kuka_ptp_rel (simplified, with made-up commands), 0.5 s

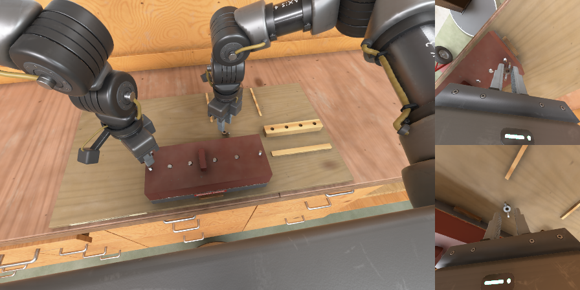R joints 104 11 -115 98 -66 10 -50, 516 -99 70, 0 0 -100, 71 -70 0, 29. L joints 114 17 -108 132 -67 11 150, 383 124 143, 0 0 -100, 80 60 0, 17. Torso joints 802. Base. Head -9 57. Camera 120 -11 564, 54 -9 -84, -16 -99 0

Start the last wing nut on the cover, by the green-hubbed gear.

L: PTP_REL {A1 -0.75, A2 -0.37, A3 -0.12, A4 1.32, A5 0.11, A6 -1.34, A7 1.50}
L: GRIP(0.0)
